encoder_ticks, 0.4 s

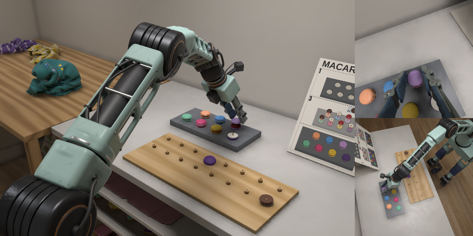R joints 2 57 13 58 -38 39 -133, 825 -8 869, 52 -19 -83, -35 -94 0, 35. Torso joints 275. Camera -259 -383 1421, 78 43 -44, 47 -88 -3
2076,2700,2199,2712,1613,2488,532,35,275

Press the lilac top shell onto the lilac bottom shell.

2072,2702,2192,2723,1608,2475,544,33,275
